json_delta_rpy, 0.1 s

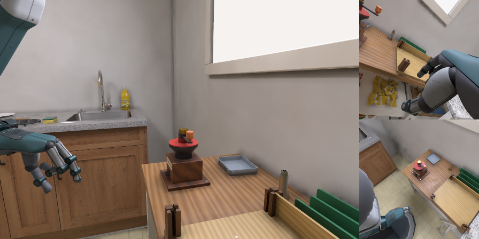R 369 -113 989, 38 -7 -92, 80 -47 37, 39, tips 15 9 124, 16 82 125, 6 44 74. Base. Camera 457 -561 1189, 35 92 -19, 93 -36 -1

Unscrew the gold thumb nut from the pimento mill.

{"arm": {"position": {"x": 16.3, "y": 12.8, "z": 10.4}, "rotation": {"roll": 1.7, "pitch": 1.4, "yaw": 2.0}, "grip": 0.29, "thumb": {"thumb_x": 0.0, "thumb_y": -2.0, "thumb_z": -0.1}, "index": {"index_x": 0.0, "index_y": 1.6, "index_z": -0.2}}}
